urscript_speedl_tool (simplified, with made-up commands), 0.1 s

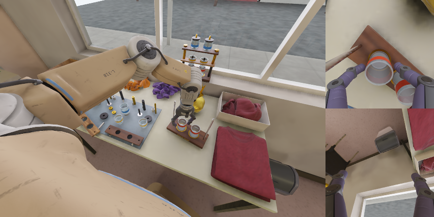R 602 257 20, 31 91 26, -63 0 77, 126, tips 0 -74 146, 0 74 147. L 107 569 396, 0 100 1, 99 0 15, 58, tips 0 37 146, 0 -37 146. Base. Head 36 48. Camera 627, 0 74 67, 100 0 0

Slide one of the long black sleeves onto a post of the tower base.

right: speedl(in_tool([0.000, 0.000, 0.000, 0.00, 0.00, 0.00]), a=5)
right: rq_move(0)
right: set_thumb([0.000, 0.000, 0.000])
right: set_index([0.000, 0.000, 0.000])
left: speedl(in_tool([0.005, -0.002, -0.014, 0.00, 0.00, 0.00]), a=5)
left: rq_move(133)
left: set_thumb([0.000, 0.000, 0.000])
left: set_index([0.000, 0.000, 0.000])
set_base([0.000, 0.000, 0.00])
set_head([0.00, 0.00])
